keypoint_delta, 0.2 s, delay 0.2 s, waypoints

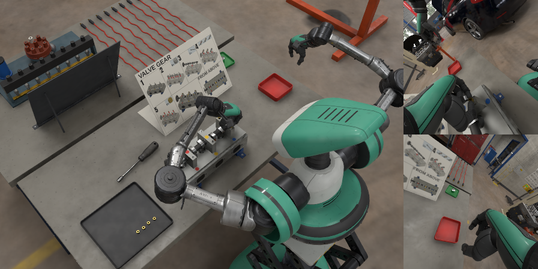R 364 1153 1266, 0 100 0, -43 1 90, 22, tips 15 21 124, 16 72 125, 6 44 74, -10 40 66, -21 39 60. L 90 1248 986, -1 100 -1, -79 -1 -62, 0, tips 17 -35 105, 19 -56 108, 7 -43 66, -10 -40 59, -21 -40 54. Base. Camera 1404, -1 80 61, 100 2 0

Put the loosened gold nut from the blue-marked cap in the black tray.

R501500500500500500499501499t500500500i500500500m500500500r500500500l500500500 L499499499513501493489501508t501496498i501506497m500500497r500499498l500499498 B500501500
